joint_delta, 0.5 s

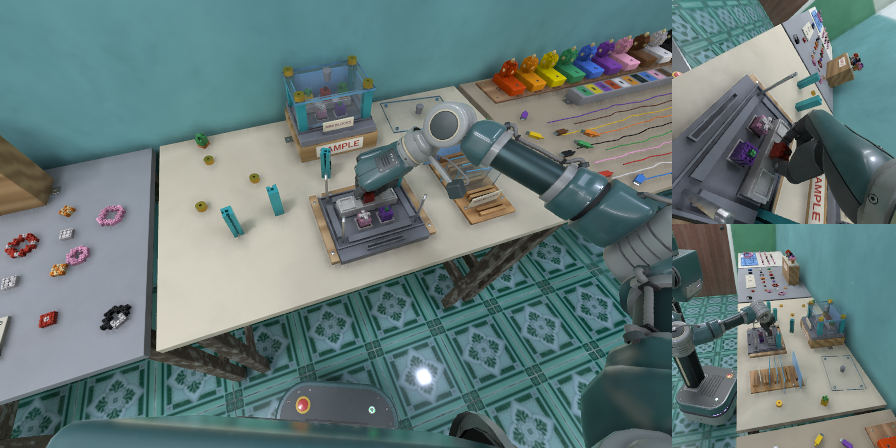R joints 67 45 -73 98 101 -62 -73, 522 -46 58, 28 11 -95, -36 93 1, 9, tips 15 30 124, 15 64 125, 7 45 62, -10 43 55, -22 41 51. Torso joints 616. Base. Head 3 57. Camera 123 1 544, 54 3 -84, 6 -100 0

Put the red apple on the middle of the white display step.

R501500500500500499501507t500496500i500504500m500500502r500499502l500500502
